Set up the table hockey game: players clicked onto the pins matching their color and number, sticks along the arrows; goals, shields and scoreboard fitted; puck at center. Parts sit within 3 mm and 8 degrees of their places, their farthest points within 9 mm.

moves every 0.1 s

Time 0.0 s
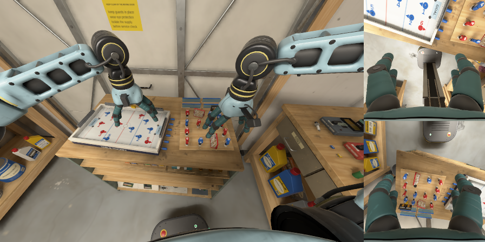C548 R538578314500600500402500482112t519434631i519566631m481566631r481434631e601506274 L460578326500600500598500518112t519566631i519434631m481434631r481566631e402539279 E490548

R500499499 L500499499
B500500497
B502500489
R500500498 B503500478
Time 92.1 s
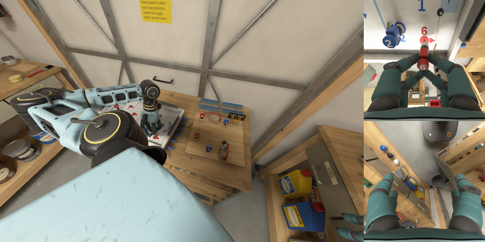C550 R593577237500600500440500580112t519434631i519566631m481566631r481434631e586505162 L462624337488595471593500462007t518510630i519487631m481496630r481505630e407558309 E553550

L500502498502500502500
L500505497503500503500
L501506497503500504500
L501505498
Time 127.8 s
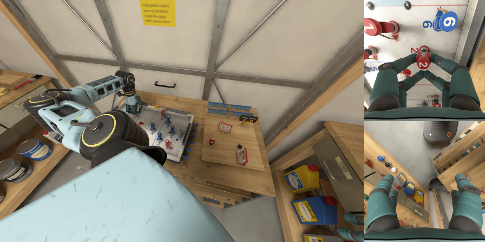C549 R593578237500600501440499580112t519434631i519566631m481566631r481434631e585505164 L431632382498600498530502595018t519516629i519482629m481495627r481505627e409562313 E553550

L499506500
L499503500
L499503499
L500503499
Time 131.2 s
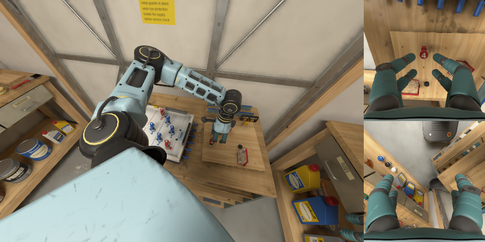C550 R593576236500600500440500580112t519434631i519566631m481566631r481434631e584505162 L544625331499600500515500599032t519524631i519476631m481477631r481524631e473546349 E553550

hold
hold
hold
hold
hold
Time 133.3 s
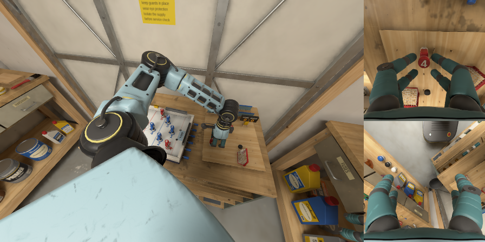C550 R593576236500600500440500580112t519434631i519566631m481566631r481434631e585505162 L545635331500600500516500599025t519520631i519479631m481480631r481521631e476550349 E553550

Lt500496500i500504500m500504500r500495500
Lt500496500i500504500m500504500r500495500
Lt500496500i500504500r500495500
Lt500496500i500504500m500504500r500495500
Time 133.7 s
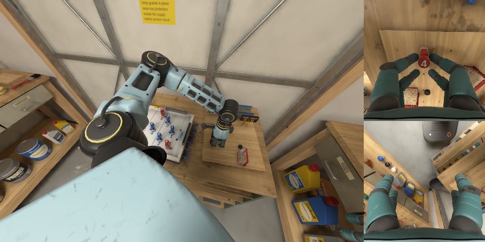C550 R593576236500600500440500580112t519434631i519566631m481566631r481434631e585505162 L545635331500600500516500599017t519516631i519482631m481483631r481516631e476550349 E553550

Lt500496500i500504500m500504500r500495500
Lt500496500i500504500r500495500
Lt500495500i500504500m500504500r500495500
Lt500501500i500499500m500504500r500495500
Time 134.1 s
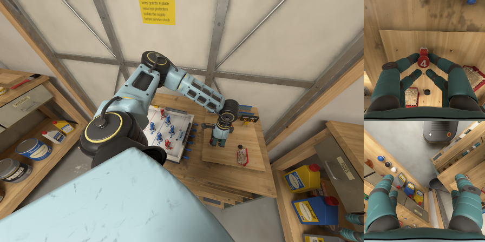C550 R593576236500600500440500580112t519434631i519566631m481566631r481434631e585505162 L545635331500600500516500599011t519512631i519485631m481487631r481511631e476550349 E553550

Lt500501500r500495500
Lm500504501r500495500
Lm500504501
Lm500504500
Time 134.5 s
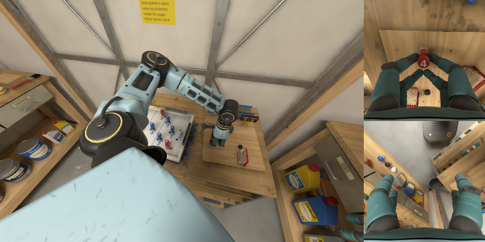C550 R593576236500600500440500580112t519434631i519566631m481566631r481434631e585505162 L545635331500600500516500599013t519513631i519484631m481491632r481506631e476550349 E553550

Lt500499500i500501500m500501500
Lt500487494i500519492m500518490r500481489
Lt500476487i500535480m500533476r500466475
Lt500469480i500543467m500542463r500458461
Lt500471481r500460463
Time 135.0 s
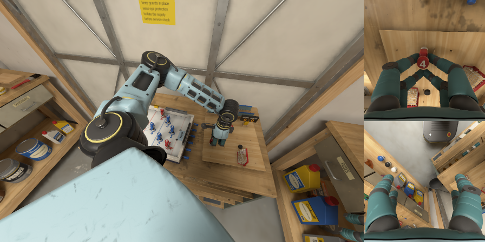C550 R593576236500600500440500580112t519434631i519566631m481566631r481434631e585505162 L545635331500600500516500599007t519510630i519487630m481494630r481503630e476550349 E553550

L499495500m500540465
L499487500t500472482
L498478500
L496470500500501500500
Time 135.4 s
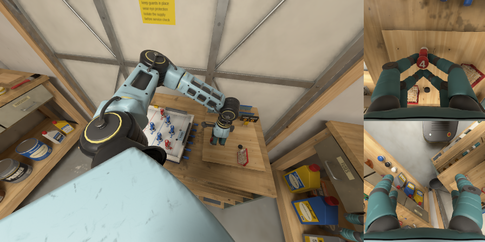C550 R593576236500600500440500580112t519434631i519566631m481566631r481434631e585505162 L544632331500600500516500599007t519510629i519487630m481494630r481503630e475549349 E553550

L487464503500506500500
L472458507500513500500e463487500
L455458512500520500500e444490497
L440464516500526500500e430498491
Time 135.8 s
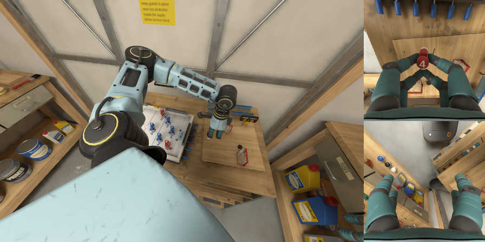C550 R593577236500600500440500580112t519434631i519566631m481566631r481434631e585505162 L537619333501600501528499596007t519510629i519487630m481494630r481503630e463546349 E553550

L431475518500531501500
L427483519500533501500
L425489520500534501500
L425493520501534501500
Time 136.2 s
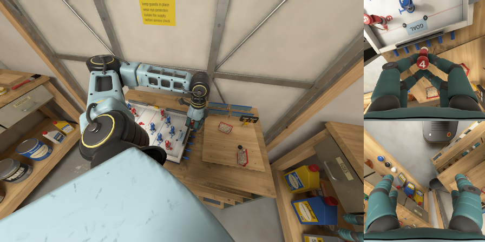C550 R593577236500600500440500580112t519434631i519566631m481566631r481434631e585505162 L517613339501600500556499583007t519510629i519487630m481494630r481503630e437551341 E553550

L424495520501534501500e434530447
L424497520501535502500
L424498519500535502500
L424499519500535502500
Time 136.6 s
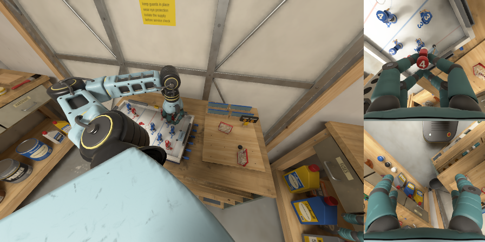C550 R593577237500600500440500580112t519434631i519566631m481566631r481434631e586505162 L492611346502600500584498554007t519510629i519487630m481494630r481503630e415560322 E553550

L423500520501534502500e468514441
L423501520501534501500e475511444
L423504520501534501500e482506451
L424508520501534501500e486502457
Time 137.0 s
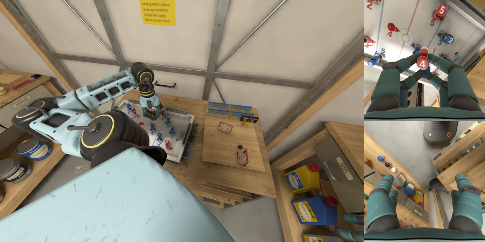C550 R593577237500600500440500580112t519434631i519566631m481566631r481434631e586505162 L463611354502600500599498511007t519510629i519487630m481494630r481503630e406564302 E553550

L428517519501532502500t500473483i500542467e491498468
L434527517501529502500e494499475
L449533512500523502500
L468534507500515501500
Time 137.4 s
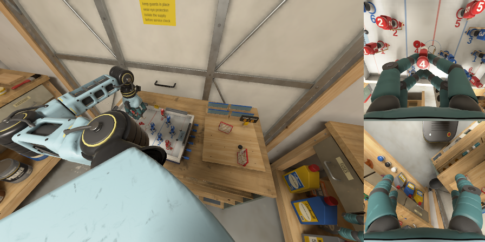C550 R593577237500600500440500580112t519434631i519566631m481566631r481434631e586505162 L441619360501600499597499477007t519510629i519487630m481494630r481503630e404564293 E553550

L484527503e499495499
hold
L498506499
hold
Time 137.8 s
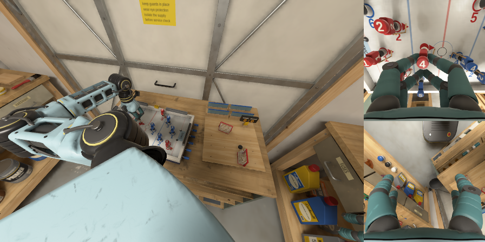C550 R593577237500600500440500580112t519434631i519566631m481566631r481434631e586505162 L437626361501600499596499471007t519510629i519487630m481494630r481503630e403563293 E553550

hold
hold
L500502499502500502500
L502504498503499504500e499491502
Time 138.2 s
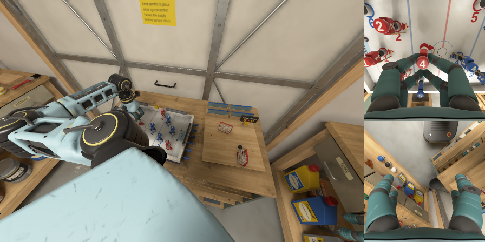C550 R593577237500600500440500580112t519434631i519566631m481566631r481434631e586505162 L437626361500600500596500471007t519510629i519487630m481494630r481503630e403563292 E553550

L502505497503499504500e498487501
L502505497502499504500e499487504
L501505498
L500506499
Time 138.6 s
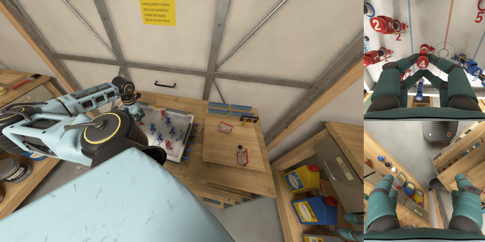C550 R593577237500600500440500580112t519434631i519566631m481566631r481434631e586505162 L437628360495600502596505472007t519510629i519487630m481494630r481503630e403559293 E553550

L500507499
L500508499
L500509499t500473484i500542466
L499510499
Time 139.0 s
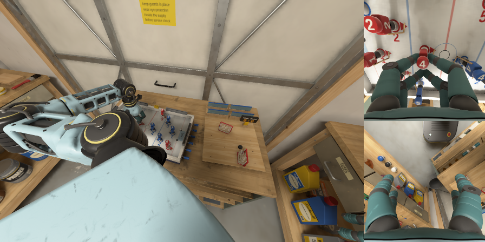C550 R593577237500600500440500580112t519434631i519566631m481566631r481434631e586505162 L438631360495600502596505472007t519510629i519487630m481494630r481503630e403559294 E553550

L499510499
L500512499e500495504
L500515499e500494505
L499517500t500472482i500541469e501493508
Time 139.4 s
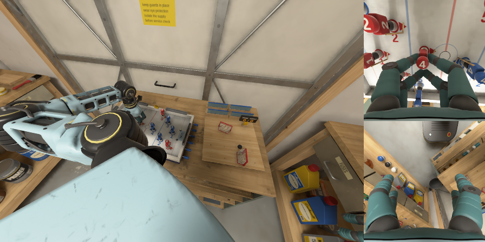C550 R593578237500600500440500580112t519434631i519566631m481566631r481434631e585505164 L437632361495600504596506472007t519509629i519487630m481494630r481503630e403558296 E553550

L499517500
hold
L498510500
L498503500
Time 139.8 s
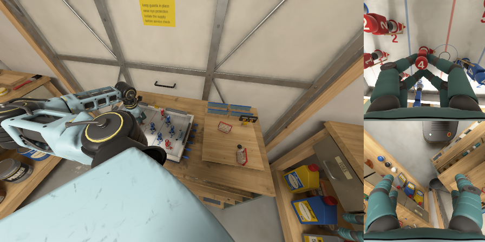C549 R593578237500600500440499580112t519434631i519566631m481566631r481434631e585505164 L437633362495600506596506472006t519508628i519485629m481494630r481503630e402557297 E553550

L498502500
hold
hold
hold
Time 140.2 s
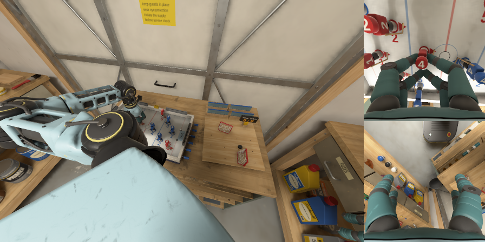C550 R593577237500600500440500580112t519434631i519566631m481566631r481434631e585505163 L438632361495600504596506472007t519508628i519485629m481494630r481503630e403556295 E553550

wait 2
L498502499t500486493i500524488m500524486r500477485
L498501499t500499500i500499500m500501500r500501500
L498500499t500502500i500498500m500498500r500502500
L499498499t500504500i500496500m500496500r500504500
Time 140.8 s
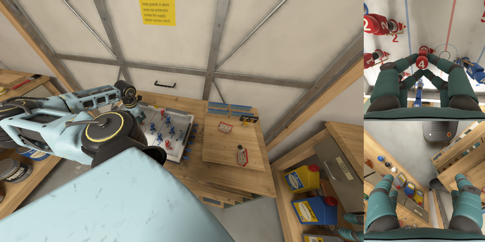C550 R593577237500600500440500580112t519434631i519566631m481566631r481434631e585505163 L437632360495600503596505472009t519510629i519484630m481493631r481505631e403556295 E553550

L499488499t500509501i500491501m500488500r500513500
L500476499t500512501i500489501m500488500r500515500
L505464499500502500500t500510501i500494501e499497496
L514459500500506500500t500504501i500501501m500494500e500498501
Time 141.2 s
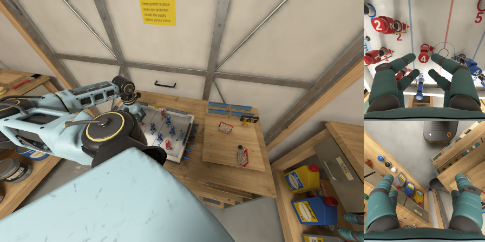C550 R593577237500600500440500580112t519434631i519566631m481566631r481434631e586505162 L438626360495600503596505472030t519521630i519475630m481481631r481518631e403554294 E553550

L534467502499514500500t500500501e505498519
L555480503498521500500r500502500e510499536
L571493505497527500500e517498552
L578500505497530500500e524499559
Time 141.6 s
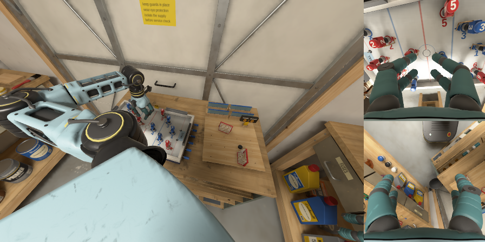C550 R593577237500600500440500580112t519434631i519566631m481566631r481434631e586505163 L453617362496600502588505452027t519522631i519478631m481479631r481521631e405554304 E553550

L581503505498531500500e533499563
L581504504498532499500e540500562
L581504504498532499500
L581504504498532498500
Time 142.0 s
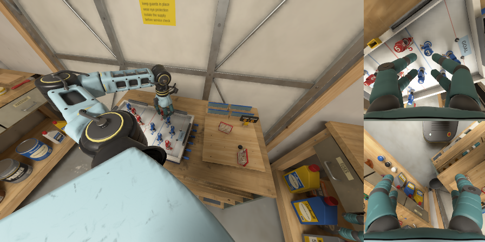C550 R593577237500600500440500580112t519434631i519566631m481566631r481434631e586505162 L477618363495600501568504426027t519521631i519478631m481478631r481522631e418553325 E553550

L581504504498532498500
L581505504498532498500
L581506504498532498500
L581506505498531498500
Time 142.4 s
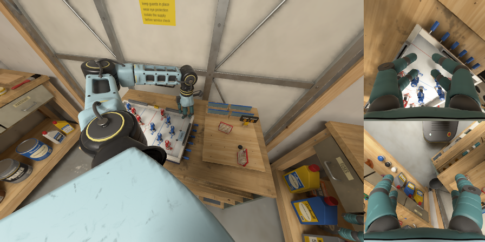C550 R593577236500600500440500580112t519434631i519566631m481566631r481434631e585505162 L508620366496600498531500405027t519521631i519478631m481478631r481522631e439552342 E553550

L581507505498531498500e577498526
L581508505499531498500
L581508505499532497500
L580509505499532497500
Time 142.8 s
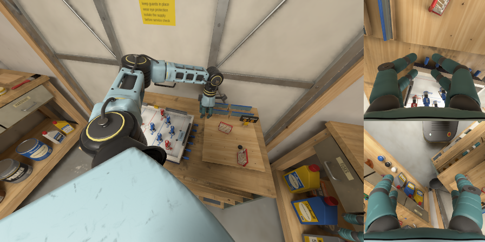C550 R593577236500600500440500580112t519434631i519566631m481566631r481434631e585505162 L535623368496600497495496400027t519521631i519478631m481478631r481522631e465552349 E553550

L579510504499531497500
L575511504499529497500
L561511503500524497500
L545510503500518498500
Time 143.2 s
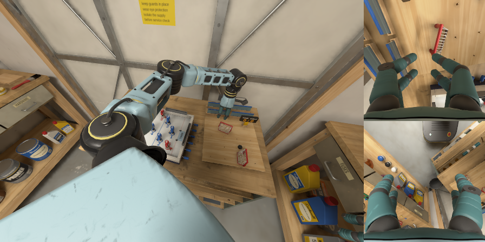C550 R593577236500600500440500580112t519434631i519566631m481566631r481434631e585505162 L561627370497600495461494408027t519521631i519478631m481478631r481522631e492556345 E553550

L525507502501510498500
hold
hold
hold
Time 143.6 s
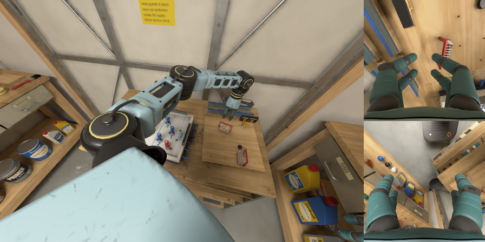C550 R592577236500600500440500580112t519434631i519566631m481566631r481434631e584505162 L567629370498600495453495412027t519521631i519478631m481478631r481522631e499558342 E553550

hold
hold
L495499487500501500500
L491500474500503500500
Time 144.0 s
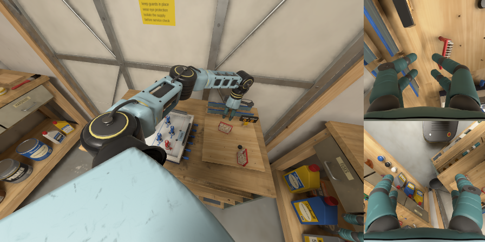C550 R593577236500600500440500580112t519434631i519566631m481566631r481434631e585505162 L567629370498600496453495412027t519521631i519478631m481478631r481522631e499558342 E553550

L487505466
L487510467500503501500
L491515477
L495516487
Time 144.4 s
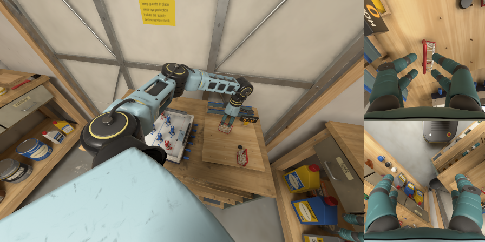C550 R593577236500600500440500580112t519434631i519566631m481566631r481434631e585505162 L564632359498600496450496414027t519521631i519478631m481478631r481522631e493558345 E553550

L498512495
hold
hold
hold
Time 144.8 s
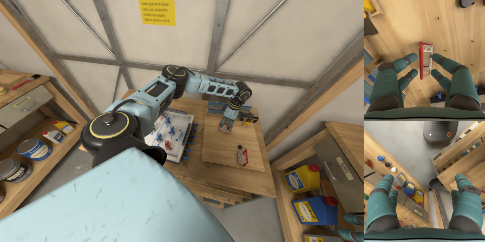C550 R593577236500600500440500580112t519434631i519566631m481566631r481434631e585505162 L563635358497600496450495414027t519521631i519478631m481478631r481522631e492559345 E553550

hold
hold
Lt500495500i500505500m500505500r500495500
hold
Li500505500m500505500
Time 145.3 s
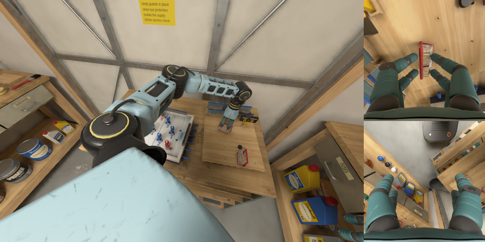C550 R593577236500600500440500580112t519434631i519566631m481566631r481434631e585505162 L563635358497600496450495414021t519518631i519481631m481481631r481519631e493559345 E553550

Lt500495500i500505500m500505500r500495500
Lt500495500i500505500m500505500r500495500
Lt500499500i500502500m500502500r500499500
Lt500499499i500505498m500504498r500497498
hold
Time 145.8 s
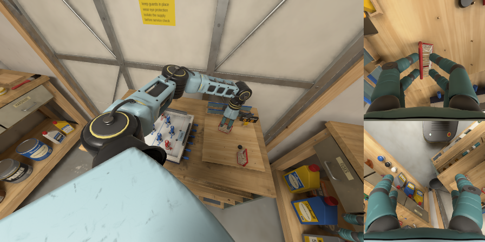C550 R593577236500600500440500580112t519434631i519566631m481566631r481434631e585505162 L563635358497600496450495414017t519516631i519483632m481484632r481517631e493559345 E553550

L499495500t500498499
L499487500i500503499m500503499
L496478499500498500500
L491473497500493499500
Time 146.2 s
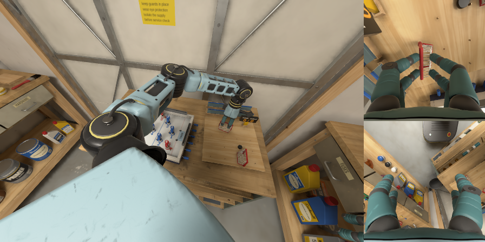C550 R593577236500600500440500580112t519434631i519566631m481566631r481434631e585505162 L563632358497600496450495413016t519517631i519484631m481484631r481517631e492557345 E553550

L480472495500485500500
Re501500503 L467473493500475500500e463484510
L456476490500467500500
L450478488500462500500
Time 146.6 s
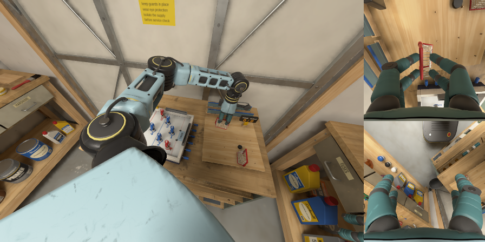C550 R593577236500600500440500580112t519434631i519566631m481566631r481434631e585505162 L554622356499600496473496404016t519517631i519484631m481484631r481517631e480552349 E553550

L447481488500460500500
L446484488500459500500
L446486487500459500500
L446488487499459500500
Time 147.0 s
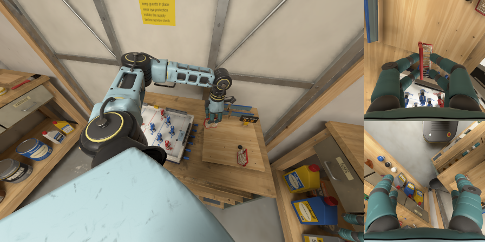C550 R593577236500600500440500580112t519434631i519566631m481566631r481434631e585505162 L537617352502600497520497402016t519517631i519484631m481484631r481517631e460550349 E553550

L447489487499459500500
L446490487498459500500
L446490487498459500500
L446491487498458500500
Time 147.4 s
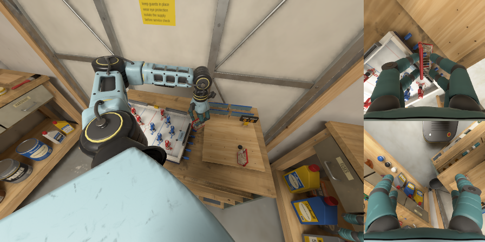C550 R593577236500600500440500580112t519434631i519566631m481566631r481434631e585505162 L519613348505600498563495422016t519517631i519484631m481484631r481517631e440551343 E553550

L448493488498459500500
L449498488498460500500
L457508489498467500500e460507467
L468523492498476500500e473506475
